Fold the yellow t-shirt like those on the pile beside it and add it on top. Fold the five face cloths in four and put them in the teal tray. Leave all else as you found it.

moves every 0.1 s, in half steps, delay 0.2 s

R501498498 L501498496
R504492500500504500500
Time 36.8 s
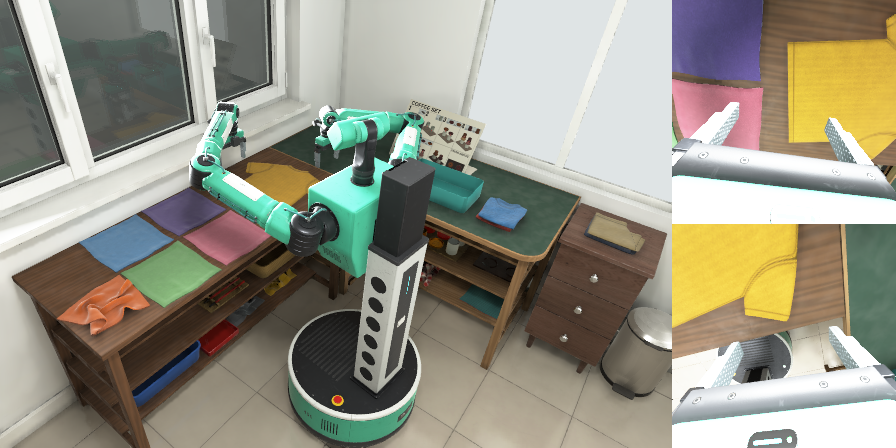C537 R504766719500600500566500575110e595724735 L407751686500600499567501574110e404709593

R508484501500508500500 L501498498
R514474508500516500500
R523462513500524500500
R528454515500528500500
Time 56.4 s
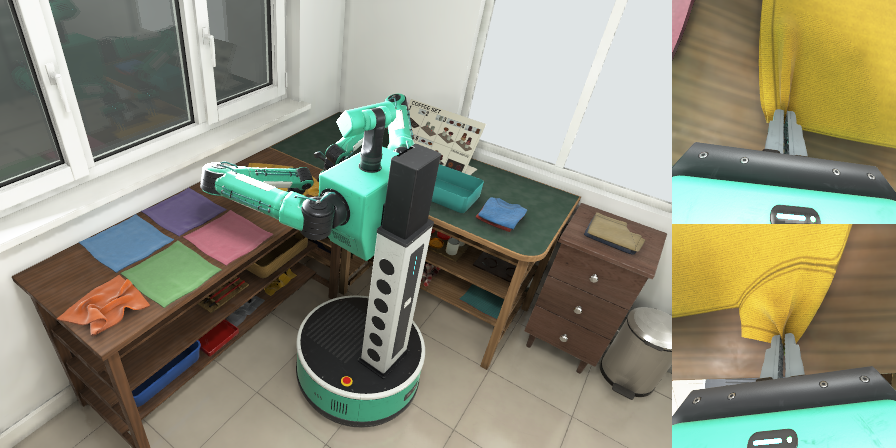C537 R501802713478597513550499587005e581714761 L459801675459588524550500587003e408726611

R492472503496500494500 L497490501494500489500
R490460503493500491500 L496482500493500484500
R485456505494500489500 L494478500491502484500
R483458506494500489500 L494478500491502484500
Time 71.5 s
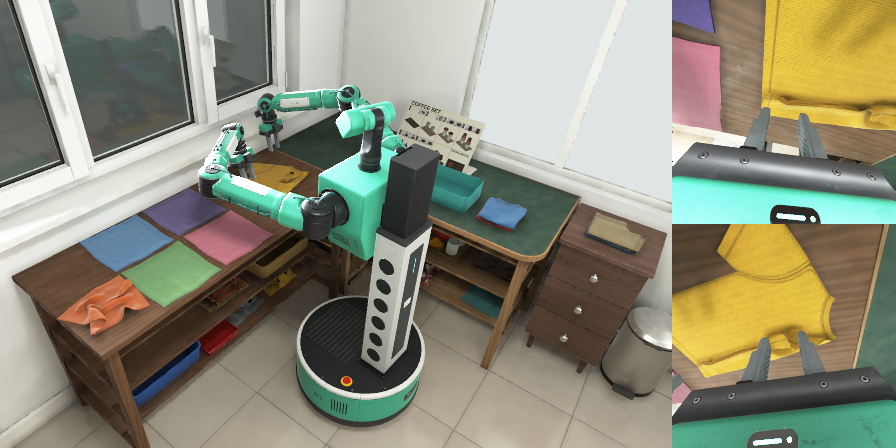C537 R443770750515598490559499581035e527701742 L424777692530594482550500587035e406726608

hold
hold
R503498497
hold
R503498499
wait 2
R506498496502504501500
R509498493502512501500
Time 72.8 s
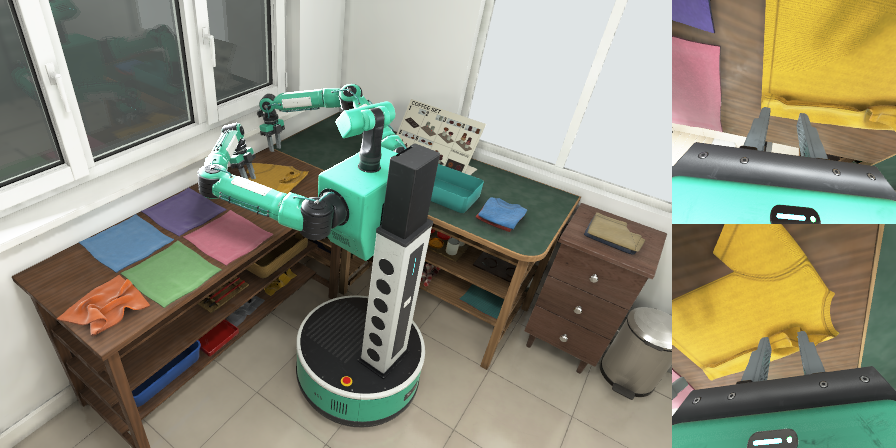C537 R445770749512599490570499572038e531699744 L424777692530594482550500587035e406727608

R520502486506532502500e518484503
R520504486504532501500e516484502
R518504486503534503500e518486503
R518504488503534503500e517492505
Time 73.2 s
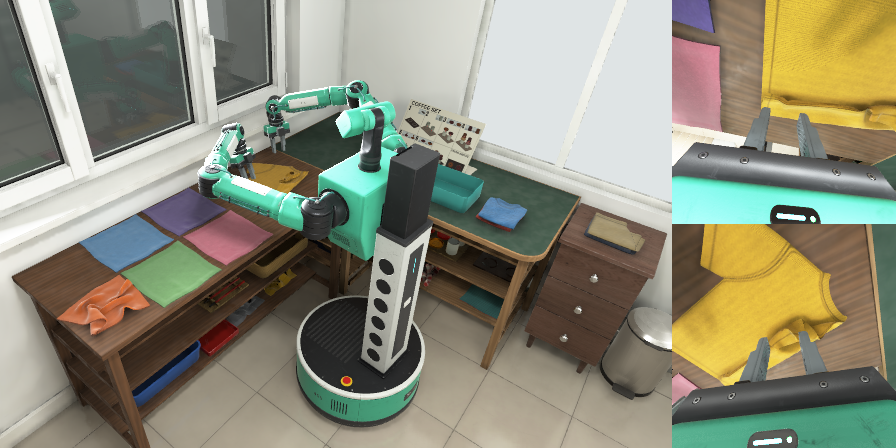C537 R449771746508599491584498555038e537694745 L424777692530594482550500587035e406726608

R518504488505532504500e520502510
R520506488506532502503e520510514
R520506488504534501500
R518506488503534503500
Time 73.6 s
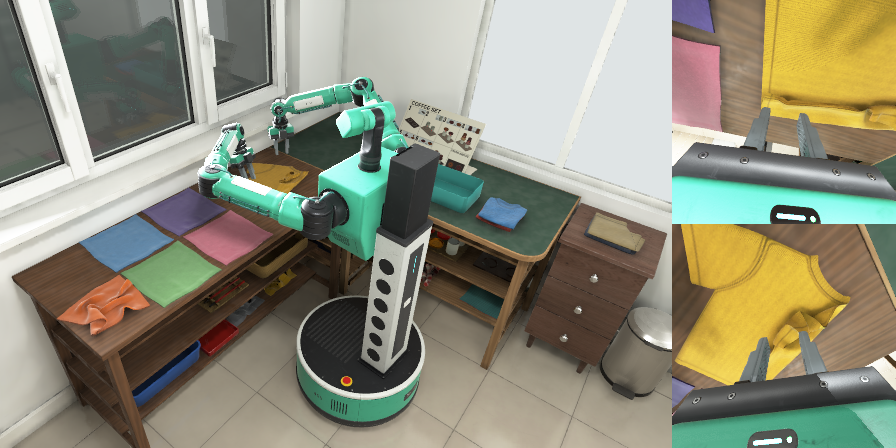C537 R453772744503600493595499532038e543693747 L424777692530594482550500587035e406726608

R518508488504532501500
R518508488504532500500e509502504
R518512488503534499500e509508506
R517514489502534501503e510512508
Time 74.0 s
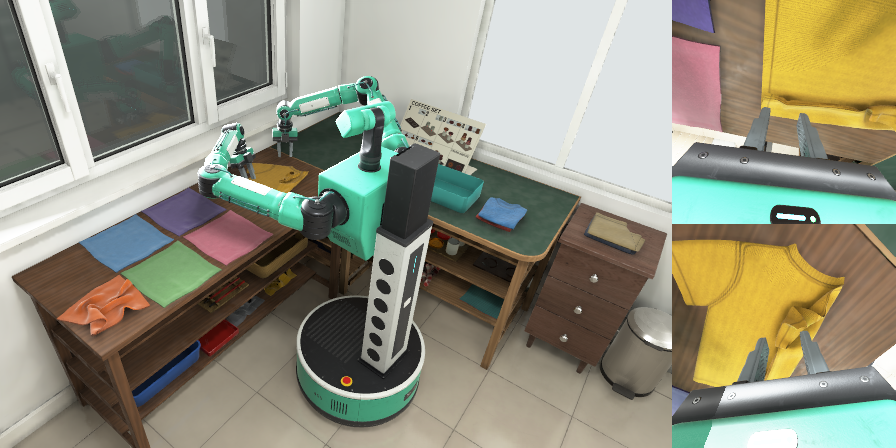C537 R457774742501600496600500507041e547692748 L424777692530594482550500587035e406726608

R517516489502532501500e508510507
R518518488503532499500e505514509
R518520488503534499500e503514508
R517522489503534499504e503516508
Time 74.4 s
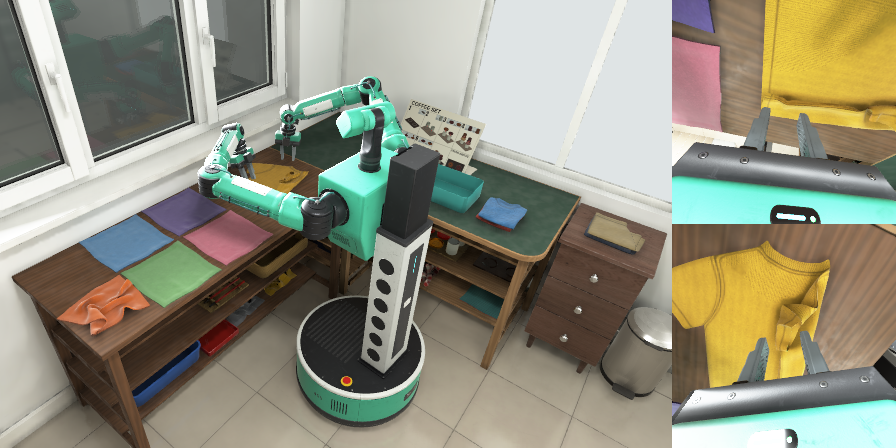C537 R460778740500600498598500482041e550694750 L424777692530594482550500587035e406726608

R514520491503530499500
R513518490502528501500
R509514493502522501500 L501498496
R509508495501514498500e500514506
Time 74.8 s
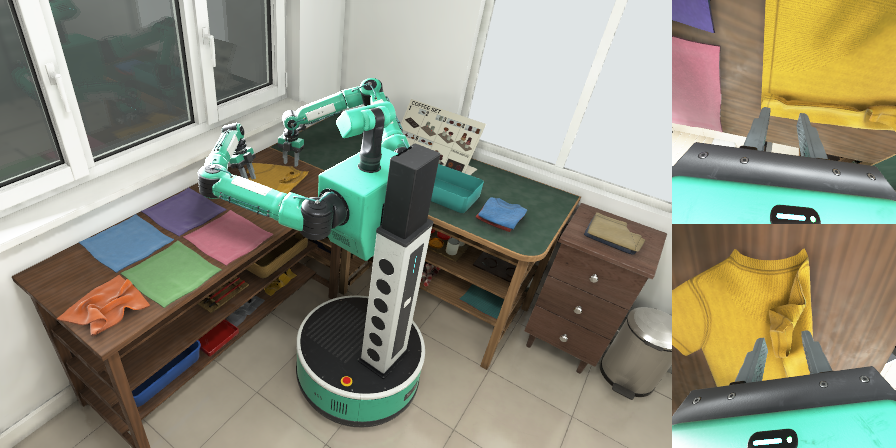C537 R463783738500600500591500458045e551695751 L424777692530594482550501587035e406727608

Re498514506
R503500499500502500500
hold
hold
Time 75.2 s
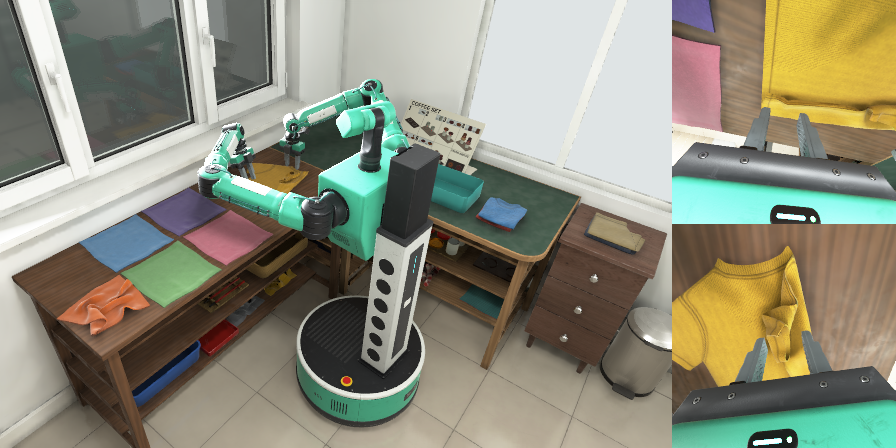C537 R465785737501600500587499450045e551696752 L424777692530594482550500587035e406727608

R500506496
R498516495
R497526492
R495532491
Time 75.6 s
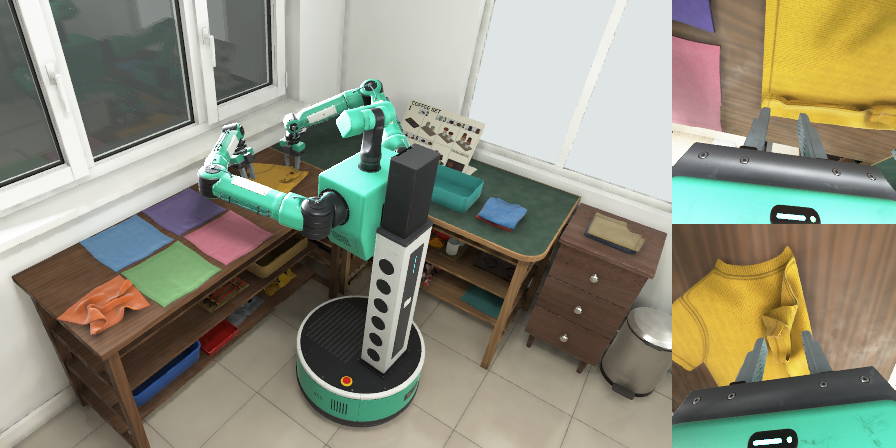C537 R464787737500600500587500450045e551697752 L424777692530594482550500587035e406727608

R494536489
R495534491
R496524494
R498516495501500503489
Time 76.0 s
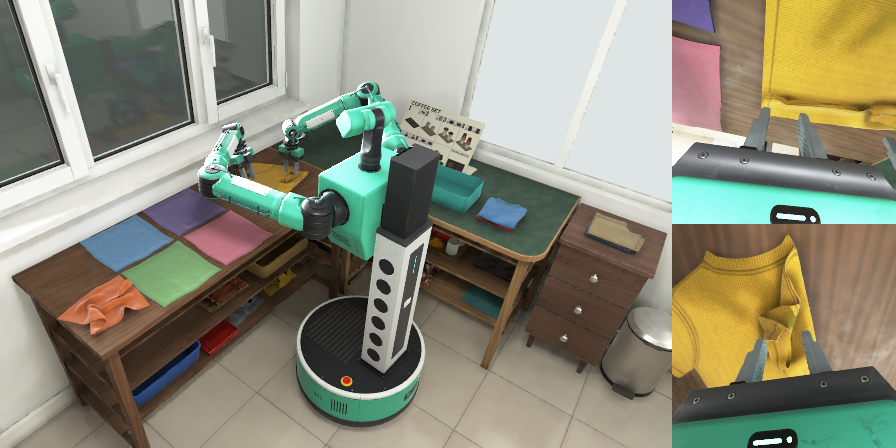C537 R463793735501600500587500450045e547701752 L424777692530594482550500587035e406727608

R497506497
R498500499500500500486
R498498499
R498498499500500500490
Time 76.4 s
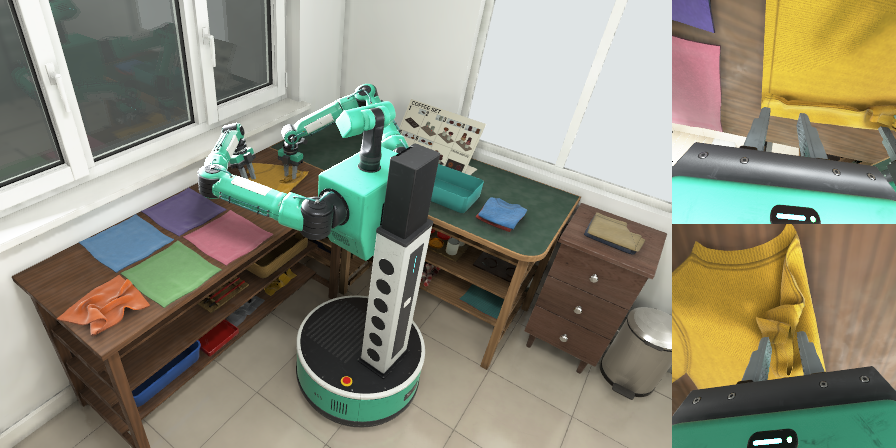C537 R462797735500600500587501450024e546702752 L424777692530594482550500587035e406727608

R498498499
R498498499500500500494
R498498499500500500494
R498498499
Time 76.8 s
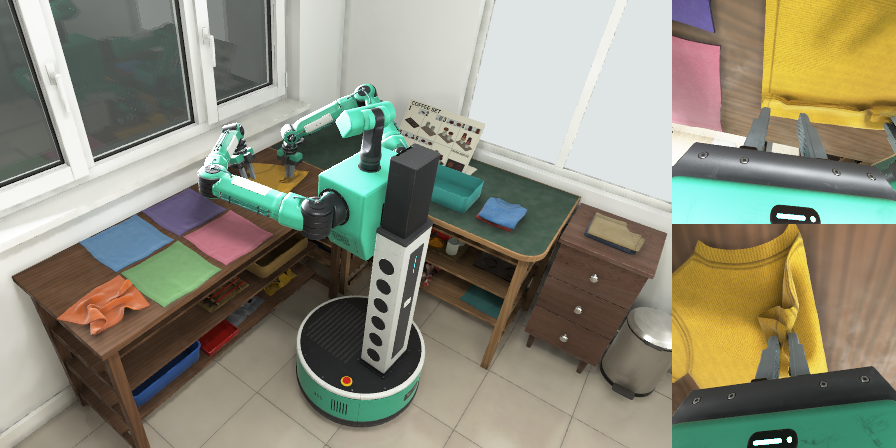C537 R462797735500600500587500450005e546702752 L424777692530594482550500587035e406727608

R500498500
hold
hold
hold
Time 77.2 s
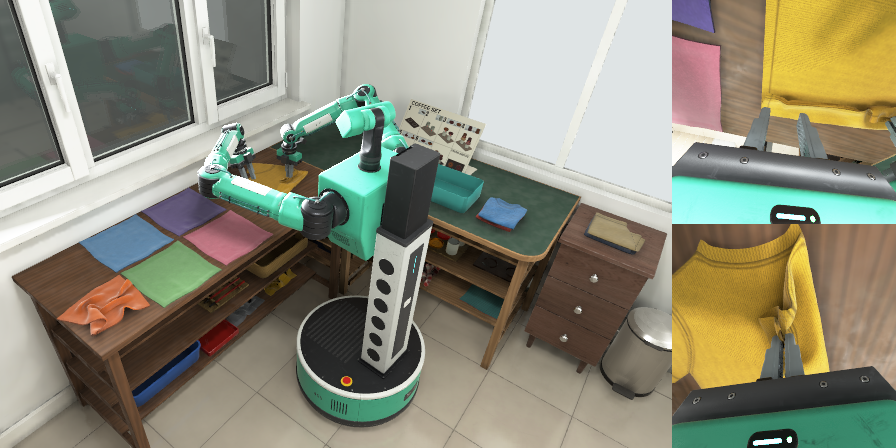C537 R461797735500600500587500450004e545702752 L424777692530594482550500587035e406727608

R503490499
R503480499499500497500
R505468498498500495500
R508460497498500495500
R512456496496500494500
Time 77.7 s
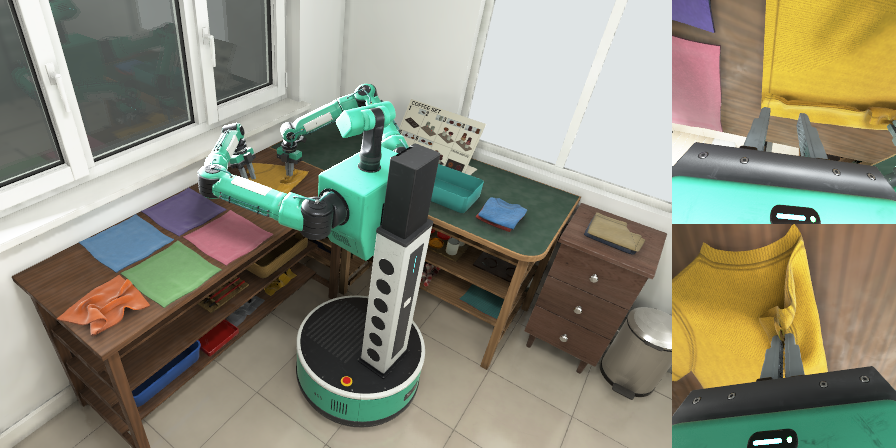C537 R462793735502600499587498450004e546701752 L424777692530594482550500587035e406727608

R515456495496500494500e506482496
R517458494498500495500
R517460494
R519464490500500500500
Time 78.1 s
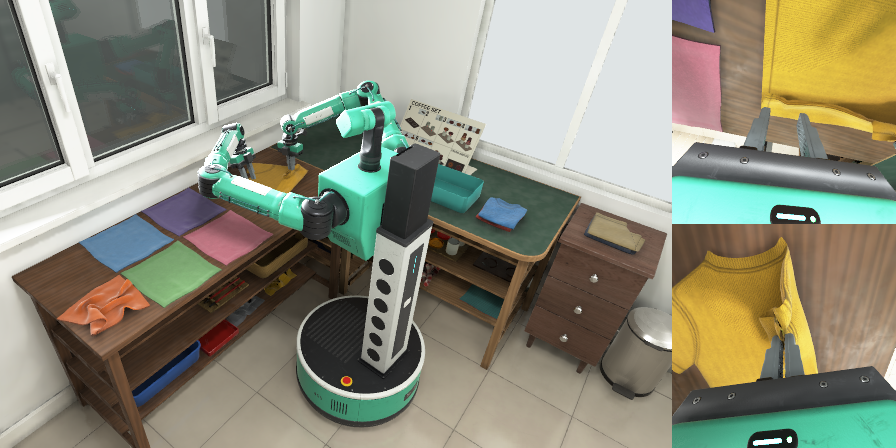C537 R464784735506600497587493450004e549697751 L424777692530594482550500587035e406726608

R522466487501500503500
R526468484502500505500
R528468483504500506500
R530472479504500506500
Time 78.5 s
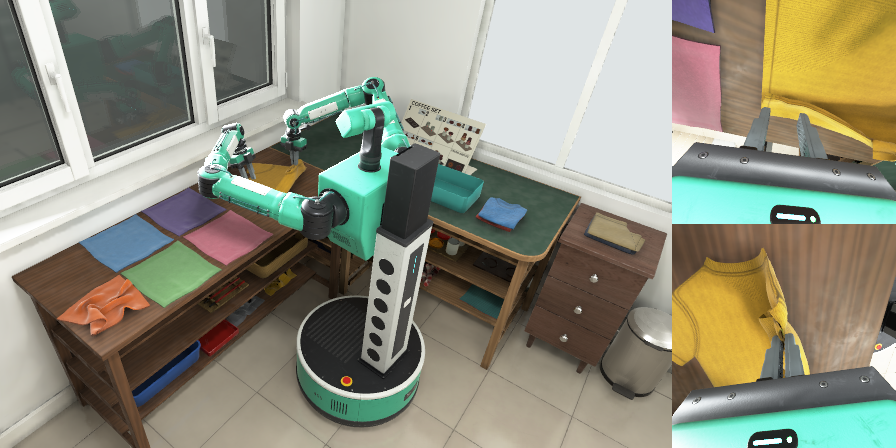C537 R470776732503600498587496450004e555693751 L424777692530594482550500587035e406726608

R530478479
R524484484501500503500e520488497
R517488489501500503500
R509494493
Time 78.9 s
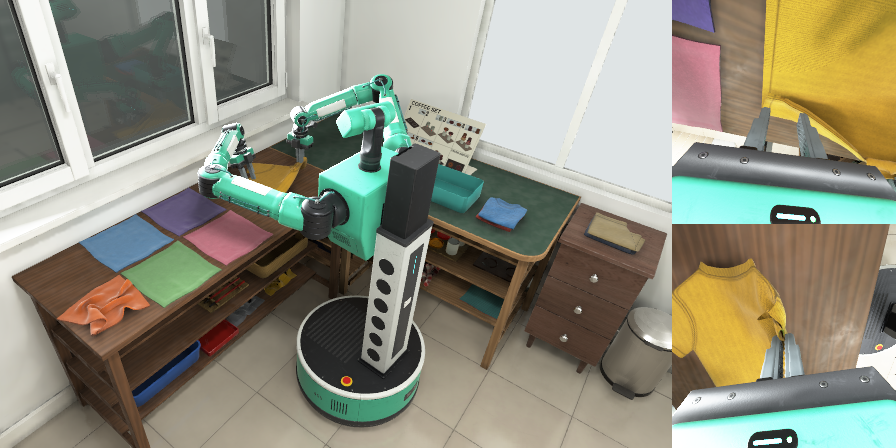C537 R475772729500600500587500450004e562690751 L424777692530594482550500587035e406727608

hold
hold
hold
hold
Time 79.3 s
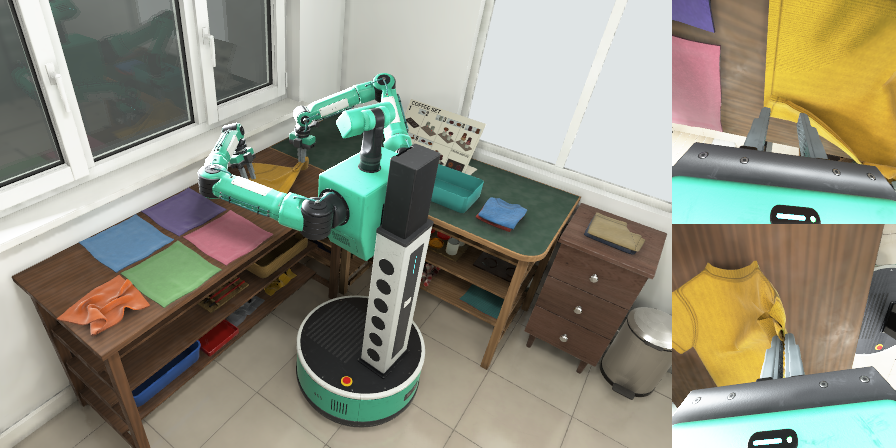C537 R476772728500600500587500450004e563689751 L424777692530594482550500587035e406727608

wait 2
R507500494
R514506491
R522512487
R527516485
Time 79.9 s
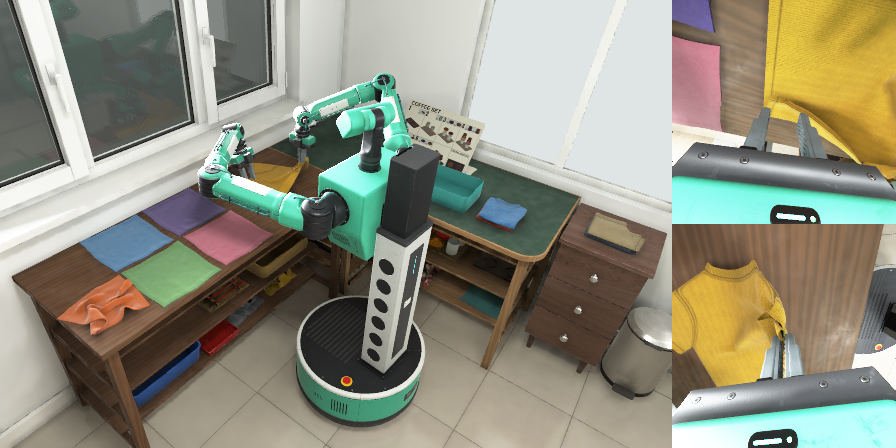C537 R477772728500600500587500450004e564689751 L424777692530594482550500587035e406727608

R531520482
R531524482
R528528483
R527530485e506522511
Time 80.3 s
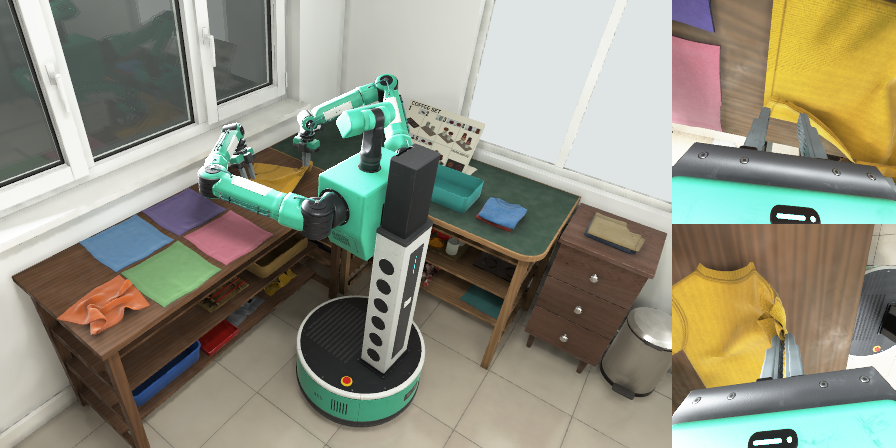C537 R483776725500600500587500450004e567691753 L424777692530594482550500587035e406727608

R527532487e509534516
R524532488e506532513
R521534489
R518536488
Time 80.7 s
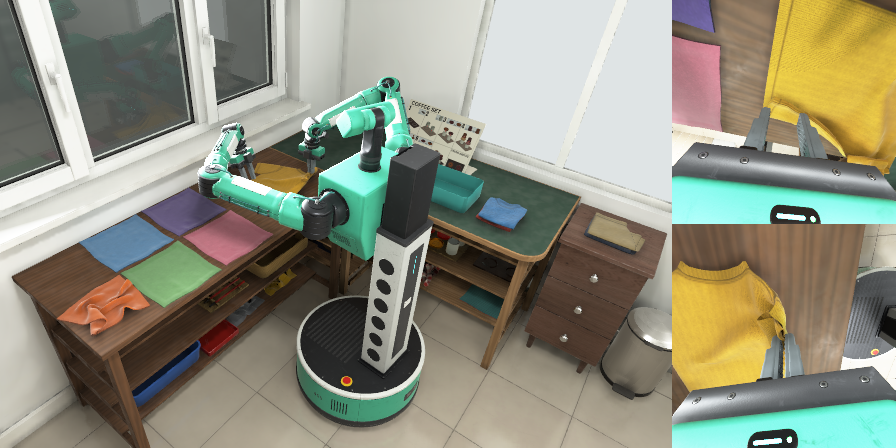C537 R488784722500600500587500450004e570696755 L424777692530594482550500587035e406727608

R515534489
R514532492e496528509
R510524495e500534511
R506516496e499530508
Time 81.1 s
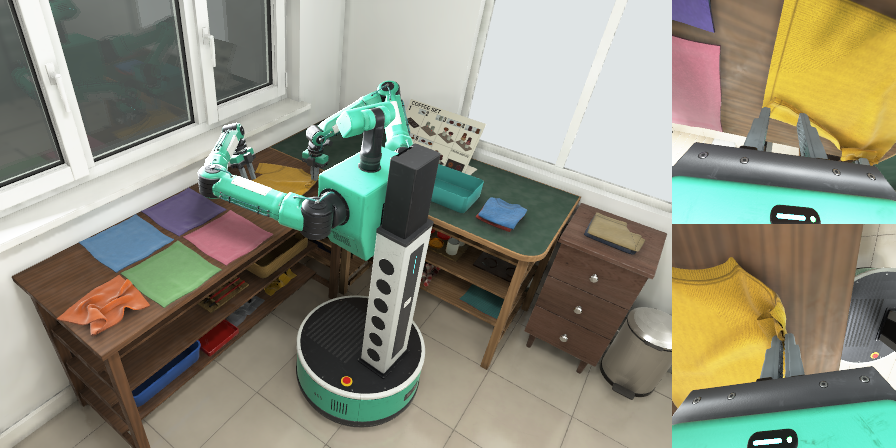C537 R492791720500600500587500450004e570701757 L424777692530594482550500587035e406726608

Re497514503
R501500496
hold
hold
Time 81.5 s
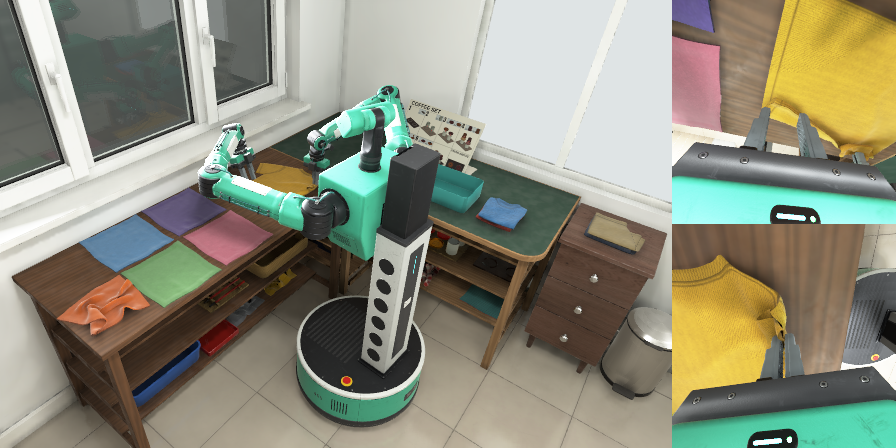C537 R493795720500600500587500450004e571704758 L424777692530594482550501587035e406727608

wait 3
R499500497
hold
R501498498
hold
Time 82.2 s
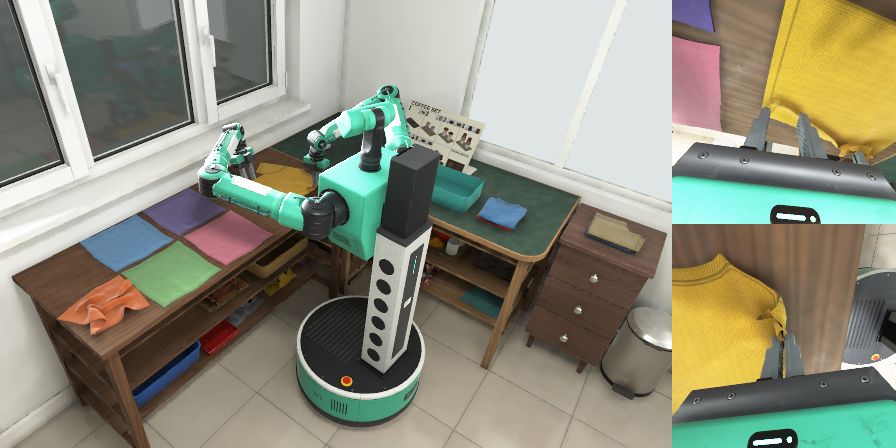C537 R493795719500600500587500450004e571704758 L424777692530594482550501587035e406727608

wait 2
R503498497501500498505 L501498498
R504496495501500498513
R505496493
R507496494500500500509
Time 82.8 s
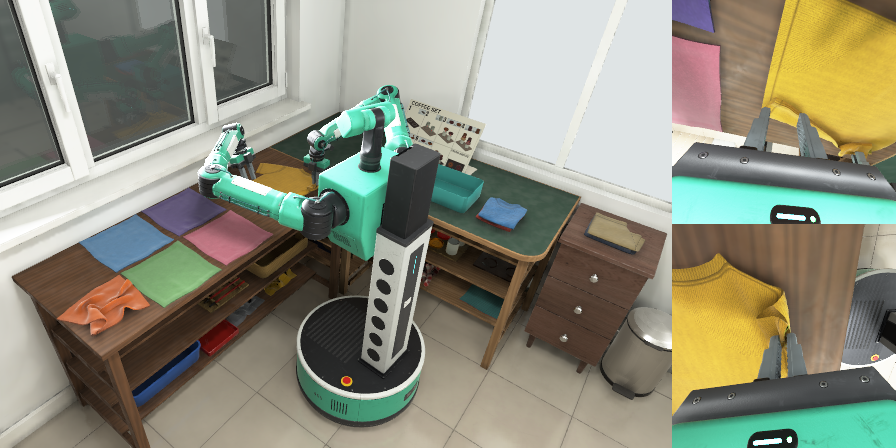C537 R493795719501600500587500450017e570704758 L424777692530594482550501587035e406727608

R507496494
R507496494
hold
hold
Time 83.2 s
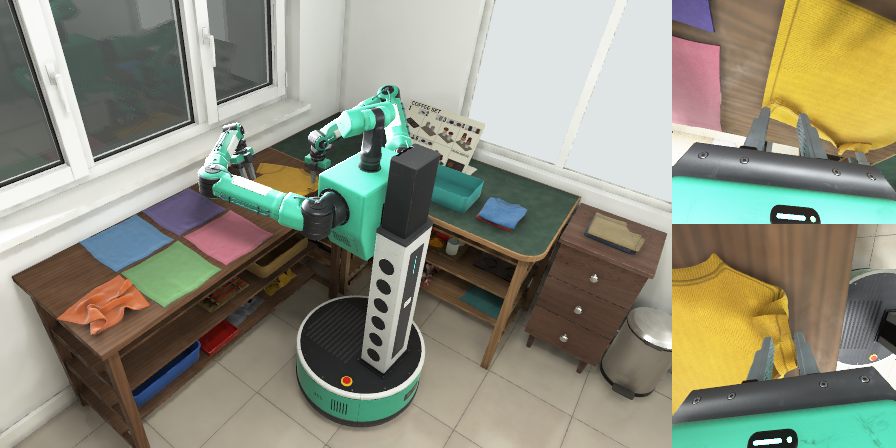C537 R495794718501600500587499450026e571704758 L424777692530594482550501587035e406727608

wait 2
R499496502
R495494507502500501496
R490494515
R486494520
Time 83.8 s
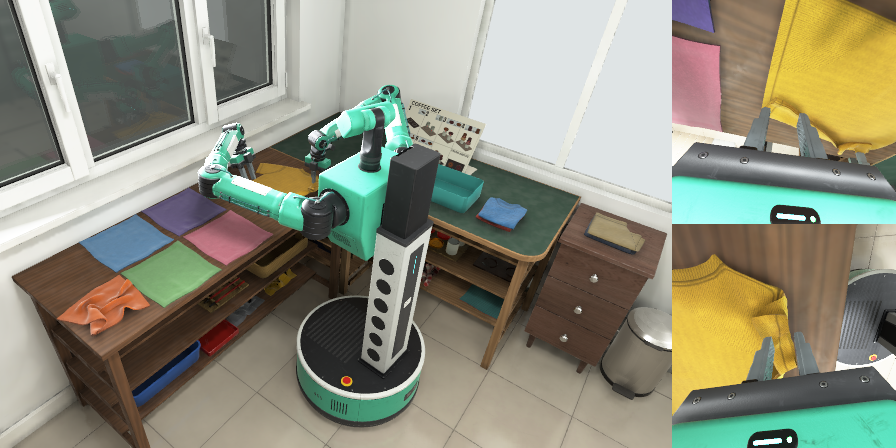C537 R494794719500600500587500450022e572704758 L424777692530594482550501587035e406727608

R483494521499500502500
R480496522499500502496
R479498522
R474502522
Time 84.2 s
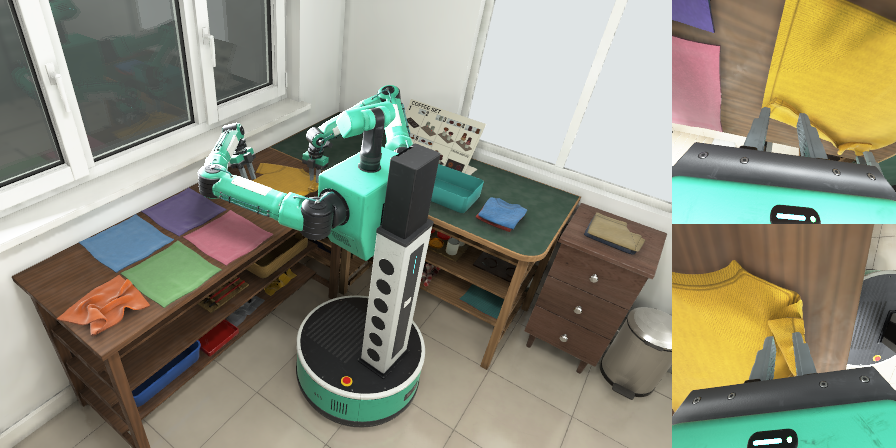C537 R490793724500600500587500450018e571704758 L424777692530594482550501587035e406727608

R474506522
R477510521500500500497
R482512514
R487516510
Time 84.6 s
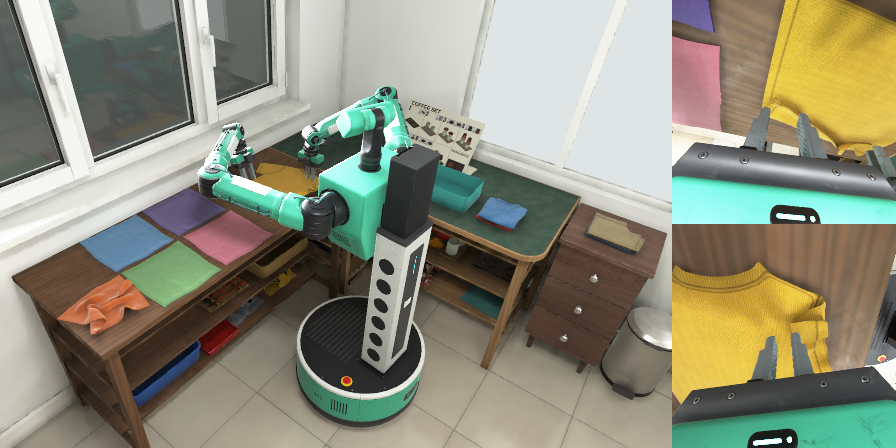C537 R485795729500600500587500450015e568706758 L424777692530594482550501587035e406727608

R493522506
R502526501
R511518494e496504500
R520508486
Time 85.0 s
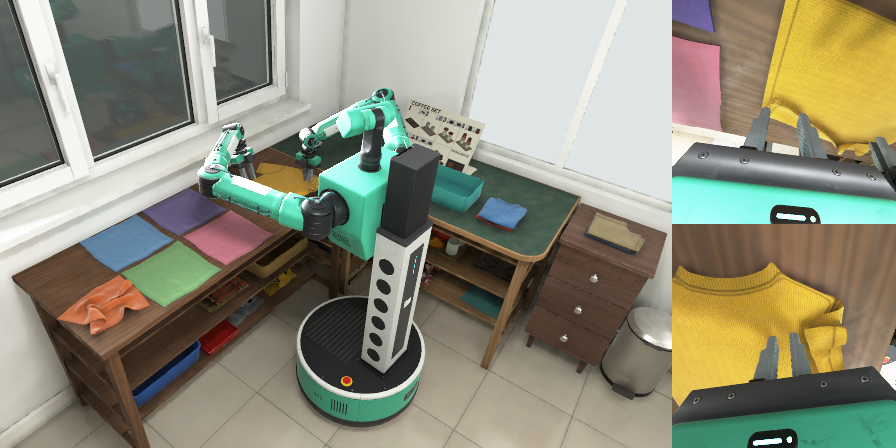C537 R483800731500600500587500450015e566709759 L424777692530594482550501587035e406727608

R526500482
R531498482
R531498480
R530500479
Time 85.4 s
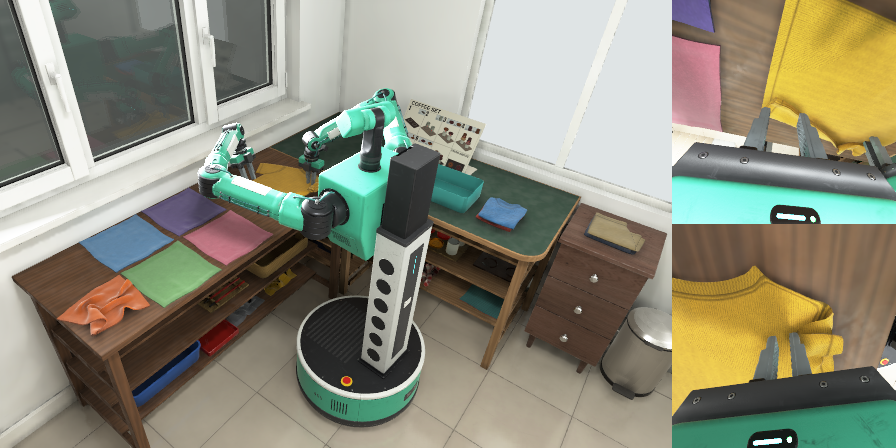C537 R489801728500600500587500450015e569708759 L424777692530594482550501587035e406726608

R527498481
R527498481
R527498481
R527498481
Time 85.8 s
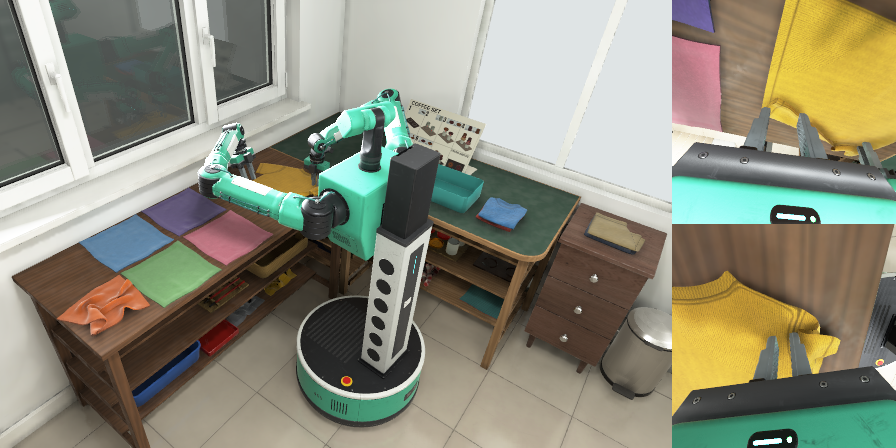C537 R495801724500600500587500450015e573709759 L424777692530594482550501587035e406727608

R524498482e516516504
R522498483e517524507
R518500486
R513498490
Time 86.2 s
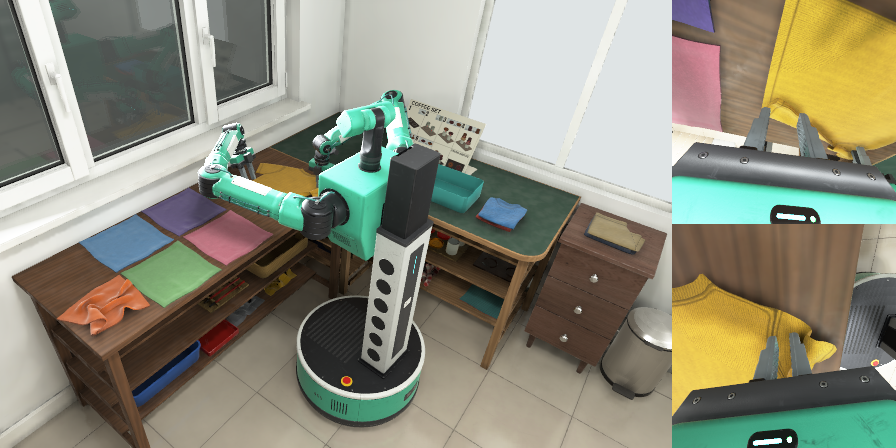C537 R500801720500600500587500450015e578711760 L424777692530594482550500587035e406726608

hold
R501498496
hold
hold
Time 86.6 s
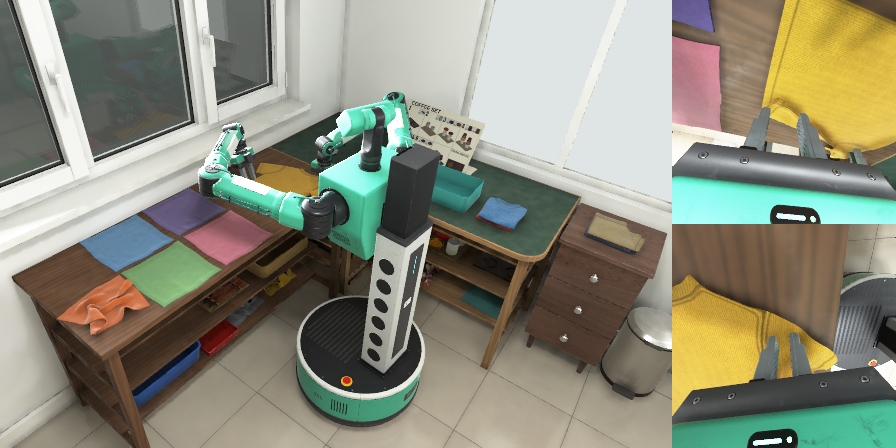C537 R501801719500600500587500450015e579712760 L424777692530594482550501587035e406726608

hold
R502490494500504500503
R506482490500508500508
R511476483500512500500
R512472475500516500506
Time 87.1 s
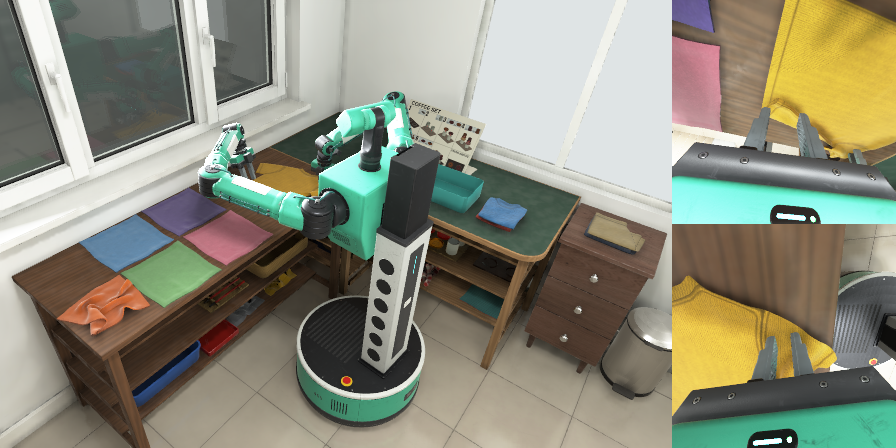C537 R502799718500600500585500448023e579711760 L424777692530594482550501587035e406726608

R516480465501518498500
R518490460501516498505
R520496454500514500500
R522498450500514500506e484492498
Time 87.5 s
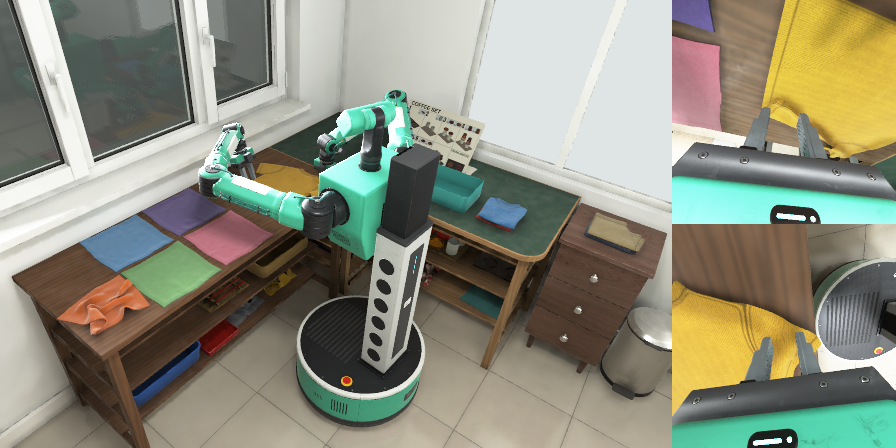C537 R505795712500600500578500438034e579709760 L424777692530594482550501587035e406726608

R519498456500514500500e482490497
R513500466500514500500
R507512483
R503524493
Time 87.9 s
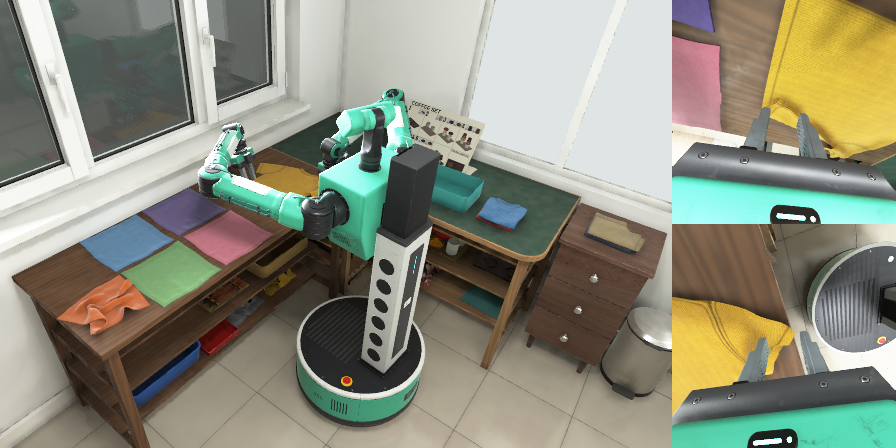C537 R509795703500600500571500430040e576708759 L424777692530594482550500587035e406726608

R501526498
R501520498
R501510498
hold
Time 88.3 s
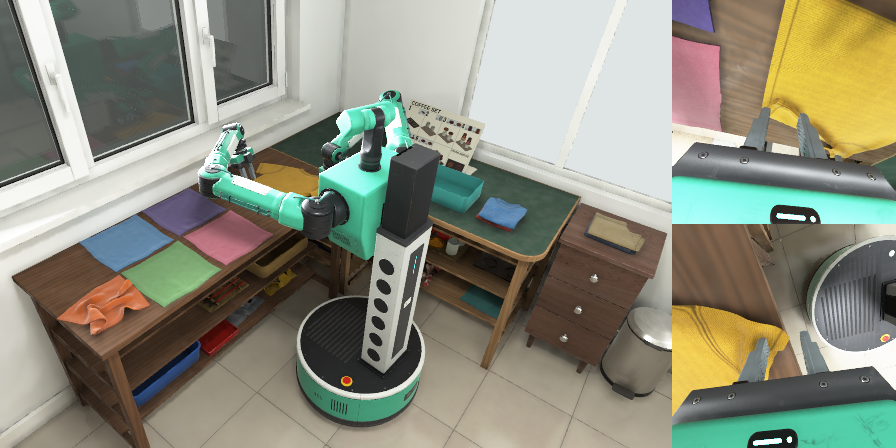C537 R509801703500600500571500429040e574711760 L424777692530594482550501587035e406726608

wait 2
R501500498
hold
R501502498
R501504498
